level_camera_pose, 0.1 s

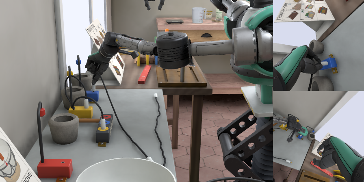R 71 124 1509, 0 100 0, -99 0 10, 15, tips 15 26 125, 15 69 126, 7 43 74, -10 40 66, -21 39 60. L -173 410 1424, -40 91 -11, 27 1 -96, 0, tips 14 -39 125, 16 -57 126, 6 -44 71, -10 -40 63, -21 -40 57. Base. Camera 1343, 0 30 95, 100 1 0
R518531627500600500401500510015t500500500i500500500m500500500r500500500l500500500 L457602606460591489527501404000t500500500i500500500m500500500r500500500l500500500 B500500500

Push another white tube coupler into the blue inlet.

R517531627500600500401500510015m500500499r500500499 L456605606460591488528500404000t502491497i502509497l501500500
